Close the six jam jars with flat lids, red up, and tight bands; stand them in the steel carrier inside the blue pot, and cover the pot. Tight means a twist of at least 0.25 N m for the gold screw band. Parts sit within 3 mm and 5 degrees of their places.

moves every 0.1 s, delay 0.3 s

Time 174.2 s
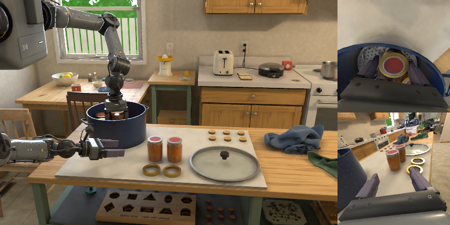C520 R449640528588521542543500410084e375593434 L436638581500600500405500469078e421524640

hold
L500496500
L500490500
L500478500
L501466499500499500507
L504462495501496500500
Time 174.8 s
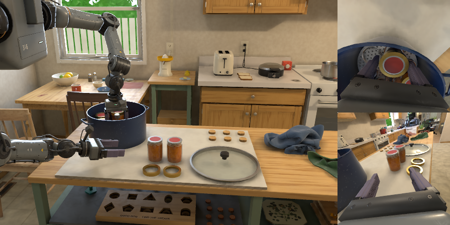C520 R449640528588521542543500410084e375593434 L436637581500600500405500469078e421524640

L508465488501491500500
L517475474500482500500
L526486462500472501500e534495469
L532495454500467501500e539500458
L535499451500464500500
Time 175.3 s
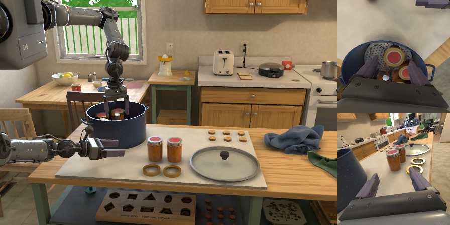C520 R449640528588521542543500410084e375593434 L439619578501600500409501459085e424516639

L534500450500463500500
R500500500 L534500450500463500500
L535502449500463499500
L535506450500463499500
L533516452500464500500
